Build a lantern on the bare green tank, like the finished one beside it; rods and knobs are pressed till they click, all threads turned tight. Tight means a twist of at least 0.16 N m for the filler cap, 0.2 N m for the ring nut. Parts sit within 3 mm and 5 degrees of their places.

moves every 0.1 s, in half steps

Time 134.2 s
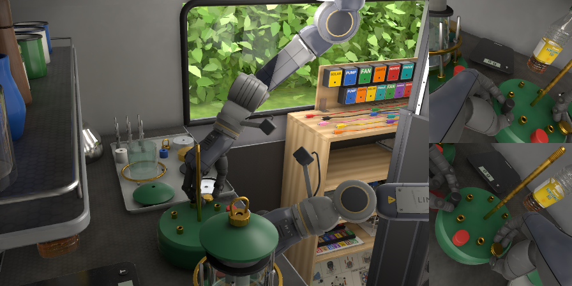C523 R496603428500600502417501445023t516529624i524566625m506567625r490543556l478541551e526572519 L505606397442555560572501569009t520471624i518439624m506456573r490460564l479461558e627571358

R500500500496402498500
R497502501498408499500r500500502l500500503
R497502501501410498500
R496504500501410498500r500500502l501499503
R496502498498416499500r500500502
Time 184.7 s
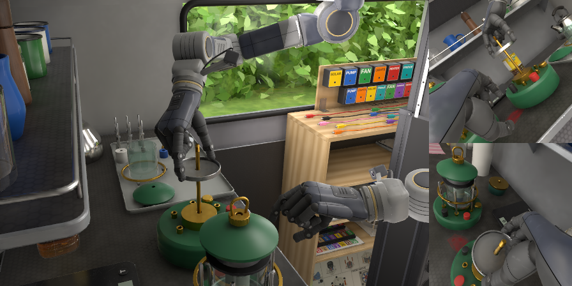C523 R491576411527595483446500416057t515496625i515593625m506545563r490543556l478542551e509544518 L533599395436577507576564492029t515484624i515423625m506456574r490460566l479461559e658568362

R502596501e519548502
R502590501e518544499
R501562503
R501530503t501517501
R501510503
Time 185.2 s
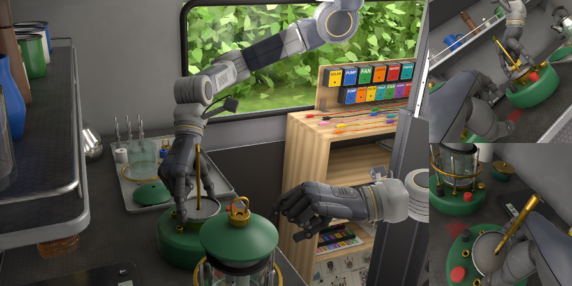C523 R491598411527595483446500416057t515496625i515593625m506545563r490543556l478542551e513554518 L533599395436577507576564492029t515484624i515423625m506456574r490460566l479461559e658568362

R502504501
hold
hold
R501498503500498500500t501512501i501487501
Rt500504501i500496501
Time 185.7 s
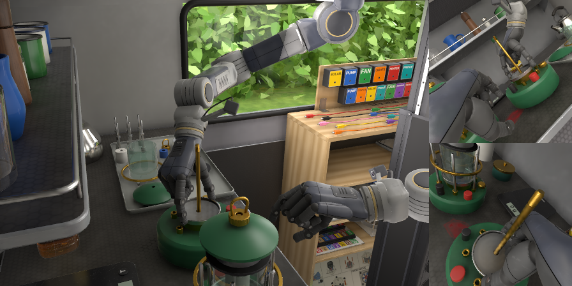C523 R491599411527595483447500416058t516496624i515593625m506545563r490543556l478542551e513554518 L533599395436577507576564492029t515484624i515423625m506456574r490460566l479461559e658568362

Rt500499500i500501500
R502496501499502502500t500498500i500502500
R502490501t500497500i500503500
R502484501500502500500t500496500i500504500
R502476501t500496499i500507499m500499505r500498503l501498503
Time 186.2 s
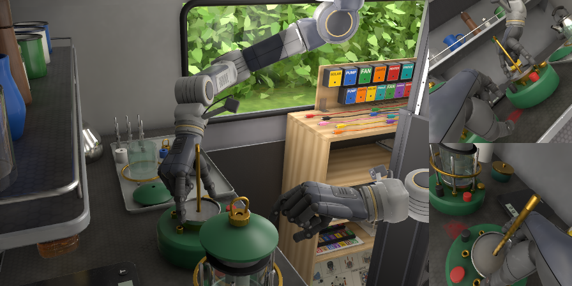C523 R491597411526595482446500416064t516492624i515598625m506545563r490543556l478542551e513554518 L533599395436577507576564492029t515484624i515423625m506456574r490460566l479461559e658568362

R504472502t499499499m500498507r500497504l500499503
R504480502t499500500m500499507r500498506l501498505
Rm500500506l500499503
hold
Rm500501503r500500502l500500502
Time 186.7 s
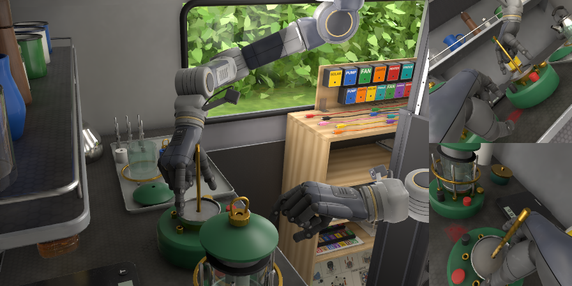C523 R491594411526595482445500416068t515490624i515603624m506543573r490540562l478540556e512552518 L533599395436577507576564492029t515484624i515423625m506456574r490460566l479461559e658568362

R499496506t500506501i500492501r500500504l501499503
R493480525t500513500i500484501m500500501
R485464552500502500500t500512500e501482540
R480462581500510500500t500510500i500488500e512484565
R477470604500518500500t500512500i500488500e527496581
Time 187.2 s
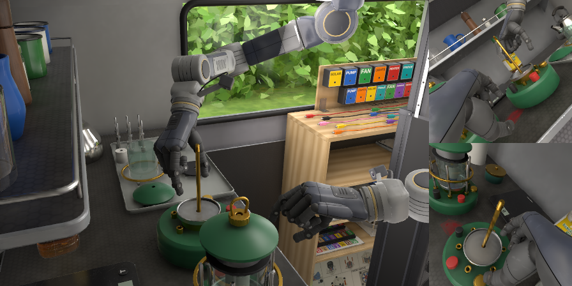C523 R488589419526595482444500417047t515503624i515588625m506544574r490540566l479539559e513550527 L533599394436577507576564492029t515484624i515423625m506456574r490460566l479461559e658568362

R476480614498522499500t500512500i500488500e541506587
R476490619499524497500t500510500i500490500e549508586
R477496617499524497500t500509500e556510580
R479502618499524497500t501500500e562512572
R479506618501526498500t501505499i501491499m500500498r500500498l500501499e566512563
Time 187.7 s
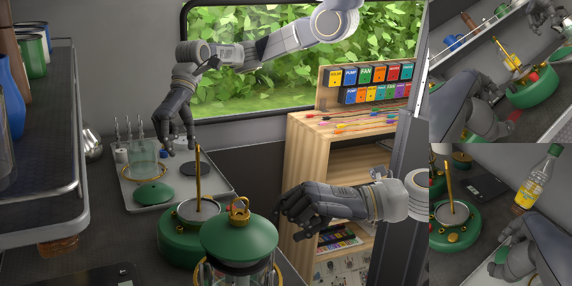C523 R480585454522594475425499434025t515518625i515573625m506543574r490540566l479539559e528552551 L533599395436577507576564492029t515484624i515423625m506456574r490460566l479461559e658568362

R477510617501526498500t500499500i500499500m500501500r500499500l500501500e567512555
R477514617498524499500t500506499i501495499m500500499r500500499e567512546
R475518616498524499500t499502500i499504500m500500501r500500501l500500501e566512539
R474520614500526500500m500500501e561512530
R475524612500526500500e554512522
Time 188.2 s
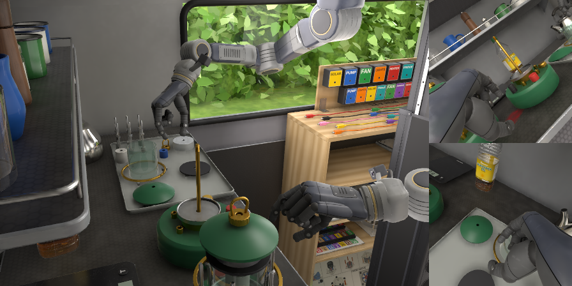C523 R473590486515594469411499454021t515522624i515571625m506543574r490540566l478539559e548556564 L533599395436577507576564492029t515484624i515423625m506456574r490460566l479461559e658568362

R475530607500524500500e546512515
R474534596500522500500e536514508
R475536579500516500500e522512501
R476536562500512500500e511510496
R481534542e501510494
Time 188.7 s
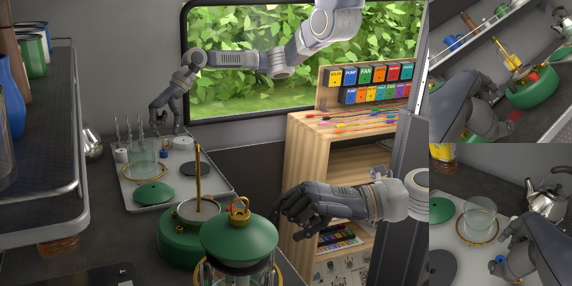C523 R465599511510593466404500472022t515521624i515573625m506544574r490540566l478539560e556560566 L533599395436577507576564492029t515484624i515423625m506456574r490460566l479461559e658568362

R485530524e494508493
R491516511
hold
hold
hold
hold
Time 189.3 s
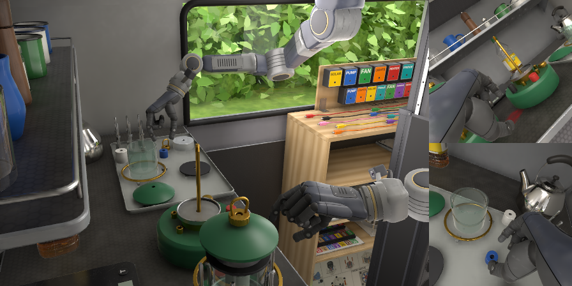C523 R462604514509593466404500472022t515521624i515573625m506544574r490540566l478539560e556561565 L533599395436577507576564492029t515484624i515423625m506456574r490460566l479461559e658568362

hold
R503498497
hold
hold
hold
R501524498
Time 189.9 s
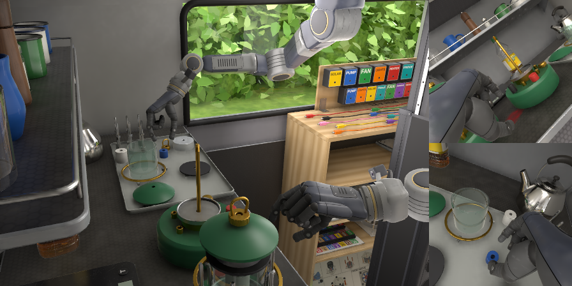C523 R462604514509594466404499472022t515521624i515573625m506544574r490540566l478539560e556561565 L533599395436577507576564492029t515484624i515423625m506456574r490460566l479461559e658568362

R501546498499500497500
R501546498
R501536498
R503524499
R502512501
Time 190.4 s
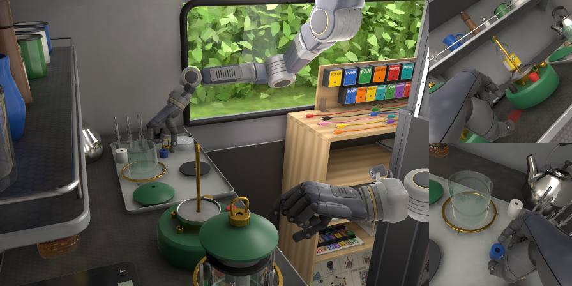C523 R462615514511593465404501472022t515521624i515573625m506544574r490540566l478539560e556566561 L533599395436577507576564492029t515484624i515423625m506456574r490460566l479461559e658568362

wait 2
R503498499
hold
Rt500504500i500497500
Rt500505500i500496500
Ri500496500
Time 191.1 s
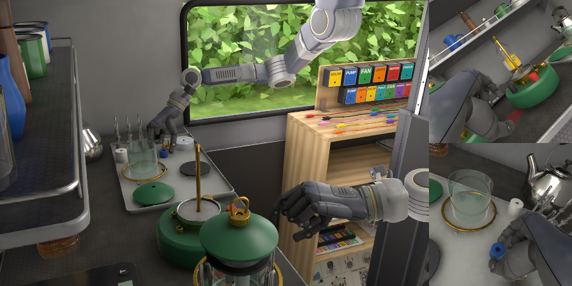C523 R462615514511593465404501472017t515525624i515570625m506544574r490540566l478539560e556566561 L533599395436577507576564492029t515484624i515423625m506456574r490460566l479461559e658568362

Rt500504500i500496500
Rt500503500i500496500
Rt500503500i500496500
Rt500504500i500495500
Rt500503499i500496499
Rt501511497i502488497m500500497r500500497l501500498
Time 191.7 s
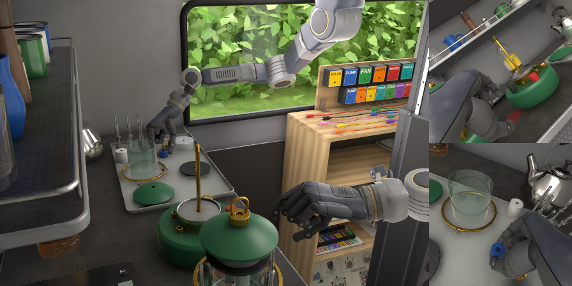C523 R462615514511593465404501472012t515528624i515566626m506544574r490540566l478539560e556566561 L533599395436577507576564492029t515484624i515423625m506456574r490460566l479461559e658568362

Rt502519494i503481494
Rt502520493i503481493m500500497r500500497l501500497
Rt502521493i503480493m500500497r500500497
Rm500500497r500500497l500500498
Rm500500497r500500497l500500498
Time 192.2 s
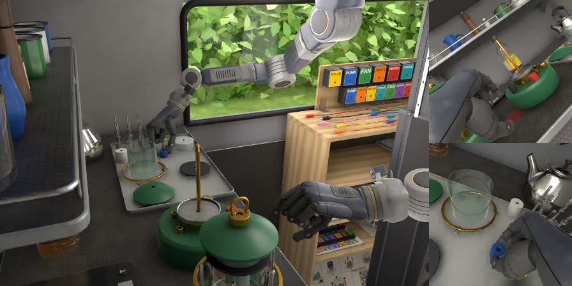C523 R462615514511593465404501472009t514530624i515564625m506544569r490540562l479539556e556566561 L533599395436577507576564492029t515484624i515423625m506456574r490460566l479461559e658568362

Rm500500497r500500497l500500498
R503494497
R511472485t504521493m500500497r500501497l500501498e501488512
R520446472e503480517
R526424457500496500500m500500497l500501498e497474516
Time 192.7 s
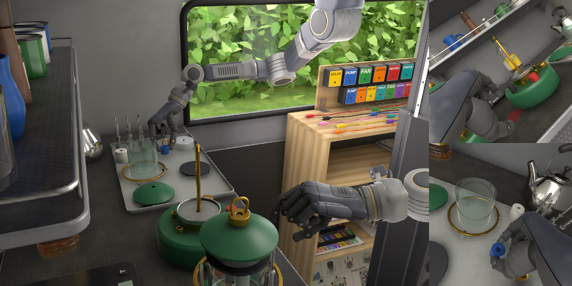C523 R463611511511593466404501472009t514530624i515564625m507544565r490540558l479540553e557564563 L533600395436577507576564492029t515484624i515423625m506456574r490460566l479461559e658568362

R529410447500492500500e488470517
R530408439500490500500m500501498r499501499l500501499e478466514
R531410433500488500500e469464510
R531412428498486499500e463462505
R530414426498486499500r500502499e454462499
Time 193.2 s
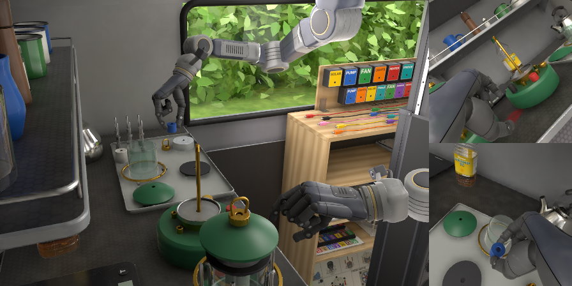C523 R471587495513593467407500464009t514530624i515564625m507545562r490541556l478541551e550554566 L533600395436577507576564492029t515484624i515423625m506456574r490460566l479461559e658568362

R530420421500486500500e448460494
R531424418500488500500e442458487
R529428412498488499500e438458478
R528434410498486499500e432460467
R528440405500486500500e429458459
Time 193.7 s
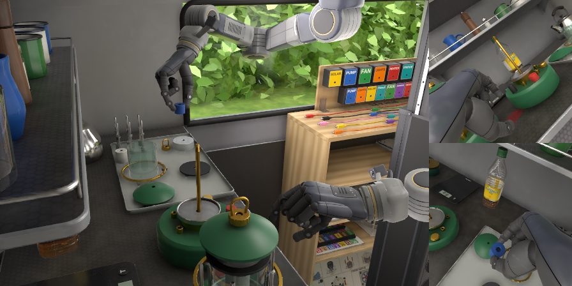C523 R480564470518593469413501451009t514530624i515564625m507545562r490543556l478542551e534543561 L533600395436577507576564492029t515484624i515423625m506456574r490460566l479461559e658568363

R526446400500488500500e428456450
R525454397498488499500e431458440
R524462394498488499500
R523470392500488500500
R522480389500488500500e445474413
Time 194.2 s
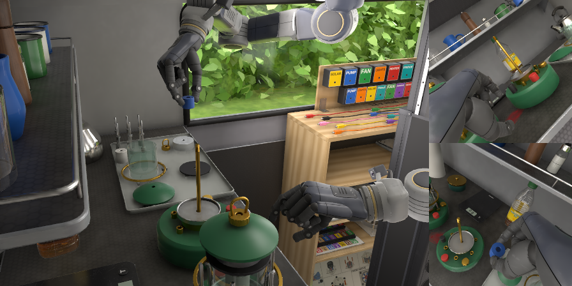C523 R487552441523593472419502441009t514530624i515564625m507545562r490543556l478542551e515532543 L533599395436577507576564492029t515484624i515423625m506456574r490460566l479461559e658568362

R518492394499488502500e456480414
R516504402499490502500e466488416
R514514416498492499500t505520493e476498427
R510520434498494499500e485504442
R507524457499496502500
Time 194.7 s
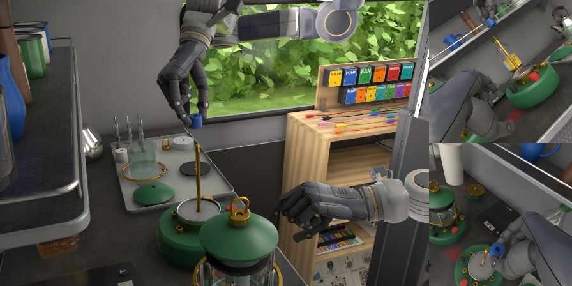C523 R491554415526593474425502434009t516530624i515564625m507545562r490543556l478542551e506529522 L533600394436577507576564492029t515484624i515423625m506456574r490460566l479461559e658568362

R505524476
R502516490
hold
Rt501520494
hold
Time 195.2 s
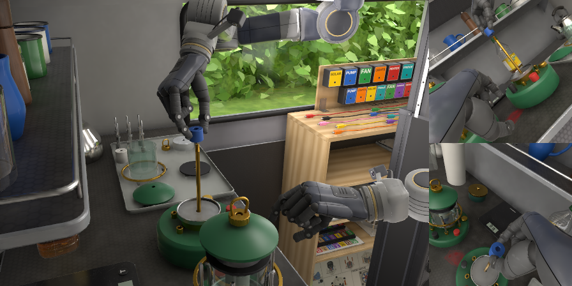C523 R491558411525593474426501433009t516530624i515564625m507545562r490543556l478542551e506530519 L533599395436577507576564492029t515484624i515423625m506456574r490460566l479461559e658568362

hold
hold
hold
hold
hold
R505502504498500504500
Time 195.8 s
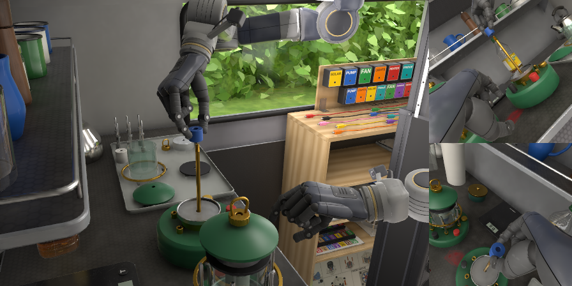C523 R491558411524593474426501433009t515530624i515564625m507545562r490543556l478542551e506530519 L533599395436577507576564492029t515484624i515423625m506456574r490460566l479461559e658568362

R507504503499500506500
R507506503500500504500
R504508502
R502512501
R502520501
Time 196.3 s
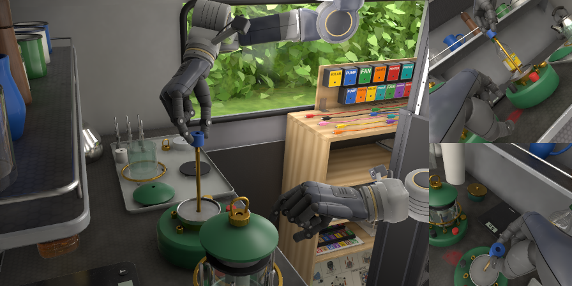C523 R492561412522594473426499433009t515530624i515564625m507545562r490543556l478542551e506532520 L533599395436577507576564492029t515484624i515423625m506456574r490460566l479461559e658568362

R502550501e505522504
R502580501
R503594503
R503596503e515552505
R501596503e515546500
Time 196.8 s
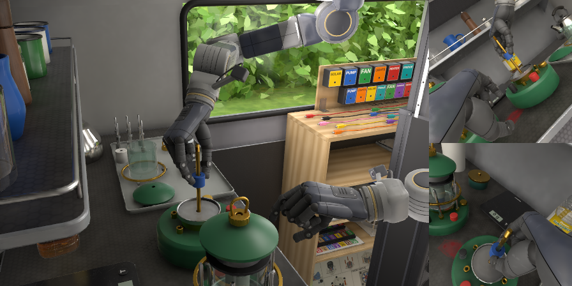C523 R492582412522594474426499433009t515530624i515564625m507545562r490543556l478542551e509543521 L533599395436577507576564492029t515484624i515423625m506456574r490460566l479461559e658568362

R502590501e516544499
R504560502
R501528503
R501512503
hold
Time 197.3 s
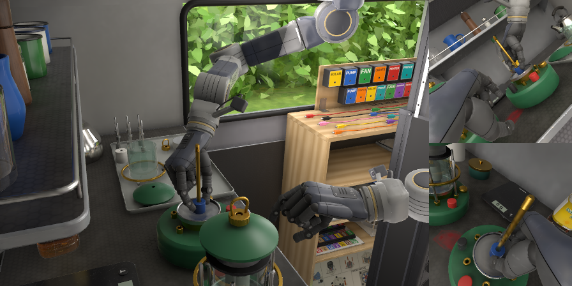C523 R492597412522594473426499433009t515530624i515564625m507545562r490543556l478542551e512550521 L533600395436577507576564492029t515484624i515423625m506456574r490460566l479461559e658568363

R502500501
R502500501
hold
hold
R502500501500498500500t502510497i502490497
R502498501500496500500t500501500i500499500
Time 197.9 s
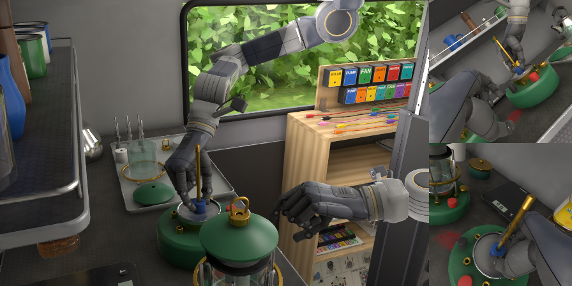C523 R492597412522594474426499432010t515530624i516565625m507545562r490543556l478542551e512550521 L533599395436577507576564492029t515484624i515423625m506456574r490460566l479461559e658568363

R501498503500498500500t500498500i500501500
R502498501500502500500t500497500i500502500
R502492501t500497500i500503500
R504482502500502500500t500492500i500508500m500499503r500499502l500500502
R503474503t500490500i500508500m500498507r500497503l500499504
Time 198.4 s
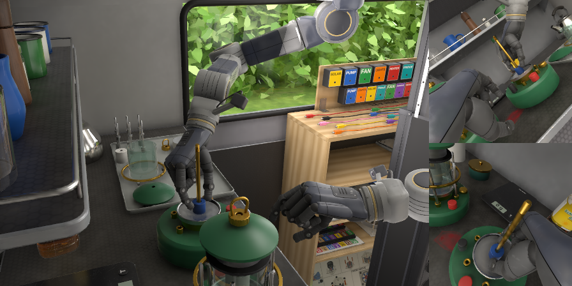C523 R492594412522594474426499433020t515523624i515572626m507544564r490542557l478541552e512550521 L533600395436577507576564492029t515484624i515423625m506456574r490460566l479461559e658568363

R499468506t500492500i500506500m500499509r500499505l500499503
R487462523500508500500r500499503l501498504
R476458544500520500500m500500505r500501504l501499504e500480533
R464462565500536500500r500501504e508486545
R457468579500550500500e514494546
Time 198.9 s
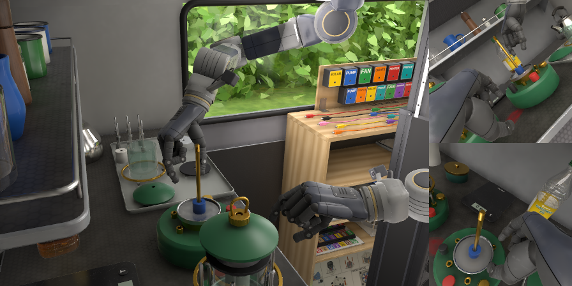C523 R485584423516594470413499450027t515517624i515576625m507543574r490542563l478540558e512546528 L533599395436577507576564492029t515484624i515423625m506456574r490460566l479461559e658568362

R455474585500556500500r500500502l500500501e516498542
R455480585500558500500e515500535
R454486582500558500500r500499501e513502528
R454488582500558500500l501500501e512502521
R454492582500558500500r500499501e510502518
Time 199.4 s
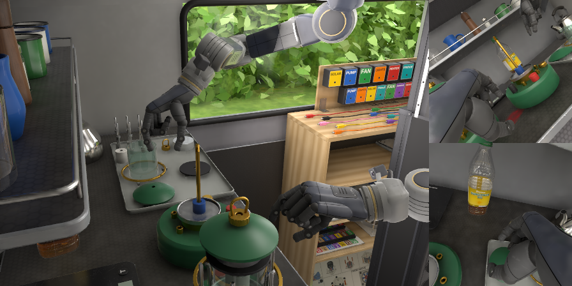C523 R471580446498594465400499504027t515517624i515576625m507543574r490541565l479539559e517546538 L533599395436577507576564492029t515484624i515423625m506456574r490460566l479461559e658568362

R453494584500558500500e508504512
R453498584501558498500e504502506
R454502582501556498500e502502501
R454504580500556500500e499502497
R454508580500558500500e496500494
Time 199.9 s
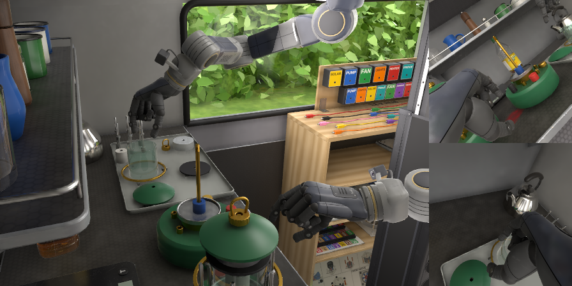C523 R457580467482593470414500552027t515517624i515576625m507543574r490540566l479539560e518547541 L533600395436577507576564492029t515484624i515423625m506456574r490460566l479461559e658568362

R453512579502558501500e494502489
R453516578502558501500e492504483
R455522578500558500500e491504481
R456526577500556500500e489504475
R458534573500556500500e488506468
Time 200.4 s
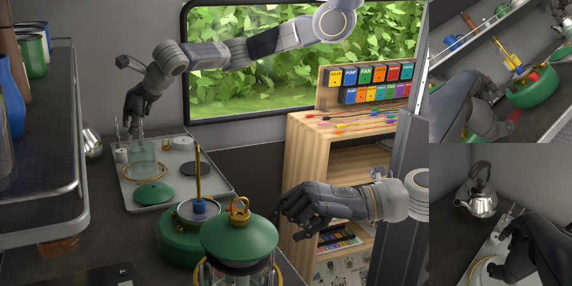C523 R442587491468594486460501592027t515517624i515576625m507543574r490540566l479539560e516548537 L533599395436577507576564492029t515484624i515423625m506456574r490460566l479461559e658568362

R459542569501556503500e486508463
R464546560501546503500e487506466
R471548548500532500500
R482542536500518500500
R488534525
